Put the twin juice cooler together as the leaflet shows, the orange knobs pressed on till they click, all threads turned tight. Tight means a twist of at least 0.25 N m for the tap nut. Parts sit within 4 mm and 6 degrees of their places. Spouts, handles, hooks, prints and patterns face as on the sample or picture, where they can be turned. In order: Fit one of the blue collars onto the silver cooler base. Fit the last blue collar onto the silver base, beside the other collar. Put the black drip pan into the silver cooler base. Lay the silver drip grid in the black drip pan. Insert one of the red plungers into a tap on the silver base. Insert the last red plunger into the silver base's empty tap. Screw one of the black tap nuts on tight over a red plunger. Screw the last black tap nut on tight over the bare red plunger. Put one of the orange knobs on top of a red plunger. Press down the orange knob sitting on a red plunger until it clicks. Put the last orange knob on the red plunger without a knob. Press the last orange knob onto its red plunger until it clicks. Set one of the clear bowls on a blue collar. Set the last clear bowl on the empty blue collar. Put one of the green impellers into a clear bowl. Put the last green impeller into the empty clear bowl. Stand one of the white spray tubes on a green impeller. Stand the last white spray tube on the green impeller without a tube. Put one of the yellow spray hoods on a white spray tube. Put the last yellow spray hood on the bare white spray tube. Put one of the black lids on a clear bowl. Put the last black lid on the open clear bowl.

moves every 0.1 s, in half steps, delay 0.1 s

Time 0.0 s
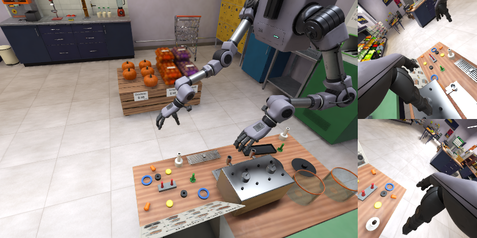C539 R495675452500600500404500471096t515488623i526605624m505606625r484606622l460602603e572597515 L593659405500600500596500529096t515512623i526395624m505394625r484394622l460398603e694606433

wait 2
Rr501490501l500498501
Rr504458494l505476507
Rr505436467l511447495
Rr504447447l512439468
Rr501475456l508459453
Rr500496477l502488464
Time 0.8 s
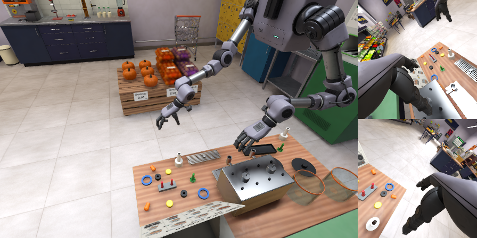C539 R495675452500600500404500471096t515488623i526605624m505606625r489543593l471550599e572597515 L593659405500600500596500529096t515512623i526395624m505394625r484394622l460398603e694606433

Rr500499493l499501484
Rr500500495l500501494
R499500502r500501496l500500496
R492502509500500506500
R479504521502502513500
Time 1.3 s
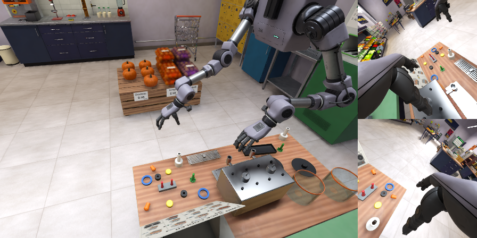C539 R495675452500600500404500471096t515488623i526605624m505606625r489540567l473538561e572598515 L593659405500600500596500529096t515512623i526395624m505394625r484394622l460398603e694606433

R467506538504504520500
R455504551503504527500
R449502565504502535500
R443498578507500543500
R444492586508496549500
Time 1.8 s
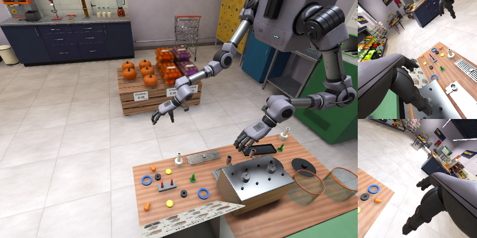C539 R485675463480598503405482473096t515488623i526605624m505606625r489540566l473538560e574602520 L593659405500600500596500529096t515512623i526395624m505394625r484394622l460398603e694606433

R448484593509492553500
R460478595514484554500
R474472591517476554500
R490468584519466551500
R502456565518456547500e544532562
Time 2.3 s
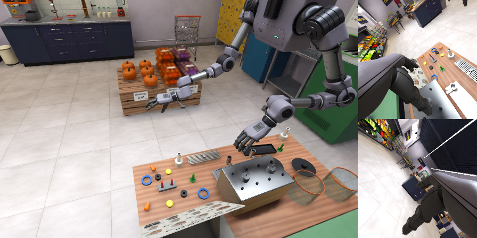C539 R471670486438578507427445460096t515488623i526605624m505606625r489540566l473538560e583612533 L593659405500600500596500529096t515512623i526395624m505394625r484394622l460398603e694606432

R500434518504448538500e523518547
R500416476493440526500
R507418461494436513500
R525438468500434503500
R538458483508438491500
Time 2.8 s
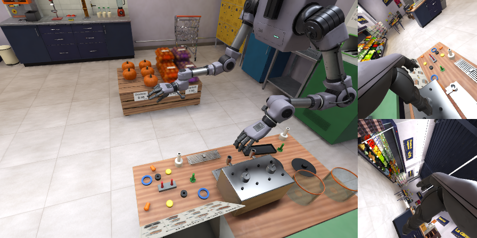C539 R471653488422556473472430434096t515488623i526605624m505606625r489540566l473538560e587616544 L593659405500600500596500529096t515512623i526395624m505394625r484394622l460398603e694606432

R547476501517442480500
R550492519525448471500
R549502538530458468500
R546508553536468465500
R544510565538476462500
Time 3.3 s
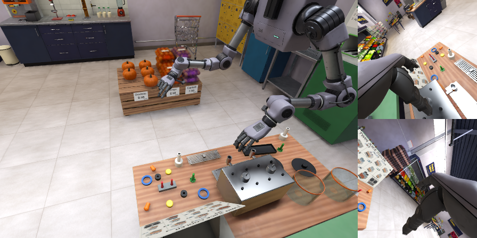C539 R484648489453575453498446416096t515488623i526605624m505606625r489540566l473538560e583615551 L593659405500600500596500529096t515512623i526395624m505394625r484394622l460398603e694606432

R536508571540486463500
R534504574540494466500
R531500574539498467500
R526496570535502472500
R520494560529504475500
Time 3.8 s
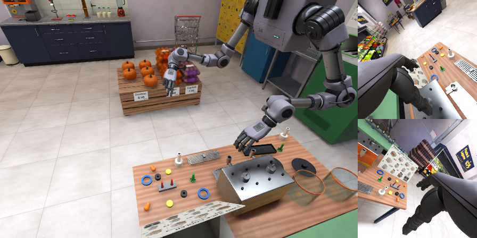C539 R496651509485597480496479402096t515488623i526605624m505606625r489540566l473538560e580614556 L593659405500600500596500529096t515512623i526395624m505394625r484394622l460398603e694606432

R515496547524506481500
R510494535517504486500
R507496522511502491500
R503498508505502497500
R502500501
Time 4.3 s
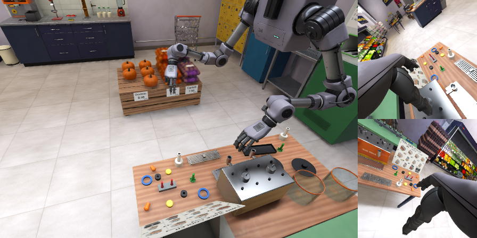C539 R500650522500600499490499400096t515488623i526605624m505606625r489540566l473538560e578613558 L593659405500600500596500529096t515512623i526395624m505394625r484394622l460398603e694606433

hold
hold
L490476494500482500500
L478450489500462500500
L468432485500448500500
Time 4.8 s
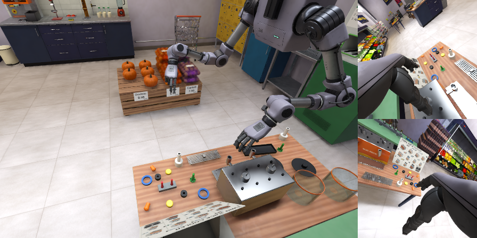C539 R501650522500600500490500401096t515488623i526605624m505606625r489540566l473538560e578613557 L592658404500600500594500533096t515512623i526395624m505394625r484394622l460398603e693606433

L468428485500442500500
L471434485500448500500
L477448490498460499500
L487470494498478499500
hold
